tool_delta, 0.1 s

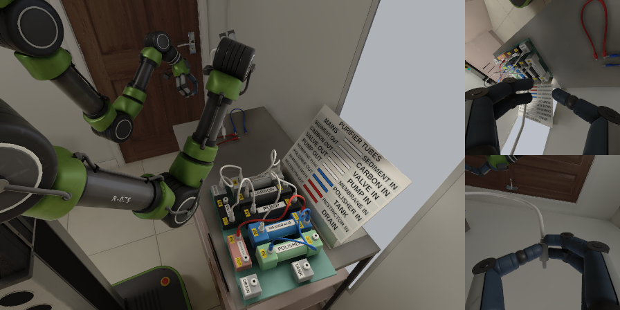R -5 312 774, -12 -2 99, -23 -97 -5, 3, tips 0 -9 125, 12 11 131, -12 12 132. L -153 578 940, 42 79 -44, 33 31 89, 26, tips 0 22 129, 12 -21 131, -12 -21 131. Base. Camera 1757, 1 70 72, 100 -1 0

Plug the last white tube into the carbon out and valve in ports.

R495497568514500474497t500518486i500481487m500478485 L500500500500500500501t500500500i500500500m500500500 B500500500
